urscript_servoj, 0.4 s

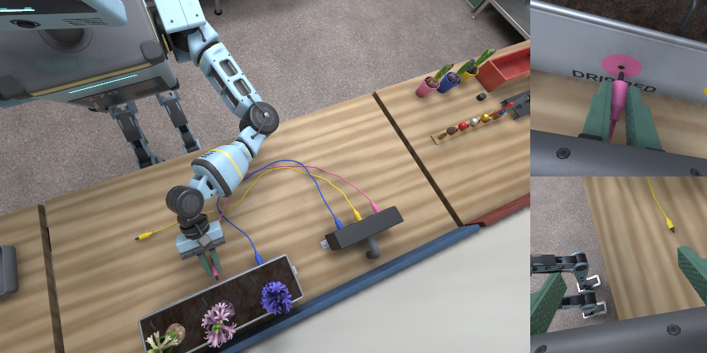R joints 98 67 -21 117 -51 93 -21, 390 -257 1109, 7 74 -67, 99 -13 -3, 110. L joints 101 22 -70 91 -156 75 64, 706 91 878, 79 -2 -61, -1 -100 1, 15. Torso joints 327. Base. Camera 721 192 1562, -28 18 -94, 39 92 6
servoj([1.7089, 1.1627, -0.3639, 2.0391, -0.8900, 1.6211, -0.3619]) # right
rq_move(0) # right
servoj([1.7708, 0.3910, -1.2238, 1.5860, -2.7195, 1.3176, 1.1196]) # left
rq_move(221) # left
set_torso([0.327])
set_base([0.000, 0.000, 0.0000])

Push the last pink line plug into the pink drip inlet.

servoj([1.7089, 1.1622, -0.3645, 2.0382, -0.8906, 1.6214, -0.3624]) # right
servoj([1.7781, 0.3738, -1.2207, 1.5307, -2.7135, 1.2867, 1.0985]) # left
rq_move(255) # left
